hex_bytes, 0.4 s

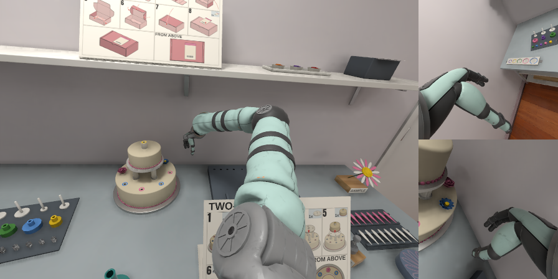R -55 448 704, 0 100 1, -49 0 87, 47, tips 13 9 105, 20 69 106, 5 69 105. L -486 111 -273, 0 100 0, 91 0 -41, 81, tips 13 10 103, 18 -89 104, 3 -90 105. Base. Head -66 27. Camera 615, 4 48 88, 100 -8 0

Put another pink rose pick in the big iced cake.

7E37E37F27FA8028006998008008008008008008008008008098337EA80A8008000008008008008008008008008008004A7612805800800
